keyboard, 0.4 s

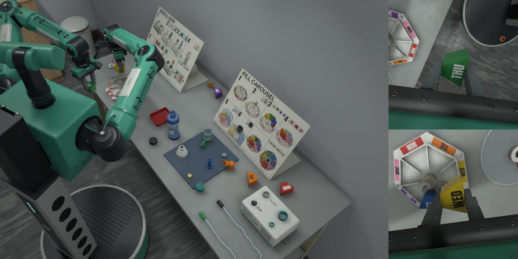R -382 1129 1398, 0 100 0, -36 0 93, 37. L -474 1039 1156, 2 100 -1, -60 0 -80, 37. Base. Camera 1239, 1 76 65, 100 -1 0

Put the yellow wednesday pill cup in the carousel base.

R> a2 f1 s1 x10 L> x10
